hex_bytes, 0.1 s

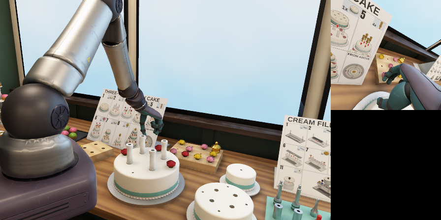R -51 389 991, 0 100 0, 84 0 54, 40, tips 15 19 125, 24 74 125, 6 74 125, -10 41 66, -22 39 59. Base. Camera 1343, 1 28 96, 100 -4 0

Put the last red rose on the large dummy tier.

7AE9138537FD80187C951800800800800800800800800800800800800800800800800800800
